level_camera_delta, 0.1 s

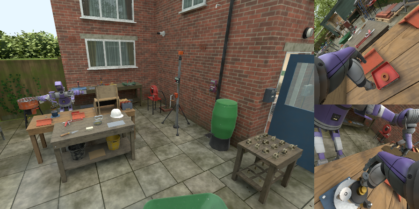R -2085 1121 2953, 1 100 1, 59 -1 81, 29, tips 17 25 124, 24 69 125, 6 69 125, -10 40 65. L -1780 1093 3088, 10 100 1, -43 3 90, 49, tips 15 -3 124, 15 -90 125, 6 -44 74, -10 -40 66. Base. Camera 2097, 0 34 94, 100 -1 0

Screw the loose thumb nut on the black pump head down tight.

R500501500499444500499t498502500i499497500m500498500r500500500 L500500500500500500500t500500500i500500500m500500500r500500500 B500500500
